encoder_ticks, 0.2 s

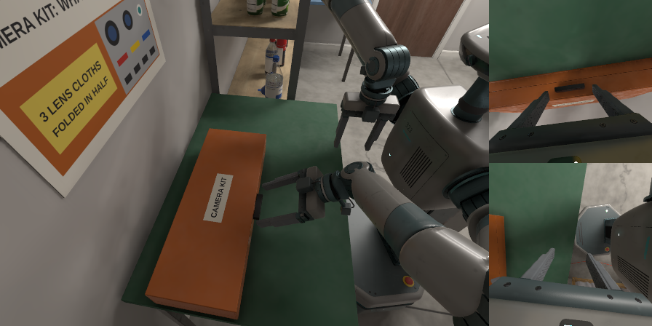R joints 140 22 -95 132 -44 72 26, 301 -43 947, 0 0 -100, -96 26 0, 80. L joints 128 34 -121 141 -135 66 108, 586 99 884, 78 -21 -59, 26 97 0, 110. Torso joints 461. Base. Camera 668 466 1503, -5 -65 -76, -100 10 -2
3641,2297,967,3553,1542,2868,2343,80,3500,2434,667,3649,508,2798,3273,110,461,0,0,2048

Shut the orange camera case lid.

3641,2298,967,3553,1542,2868,2342,80,3580,2450,675,3620,684,2733,3174,110,462,0,0,2048
